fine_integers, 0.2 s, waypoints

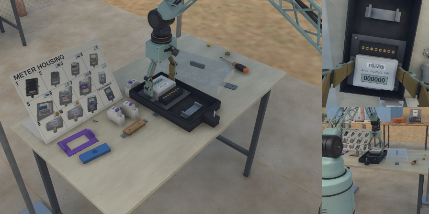R 951 -4 58, 0 0 -100, 0 100 0, 140. Camera 82 963 966, 52 -58 -62, -74 -67 0
95086,-448,5763,33,31404,5,14019

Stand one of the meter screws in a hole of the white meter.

95094,-449,7863,-104,31404,5,13524
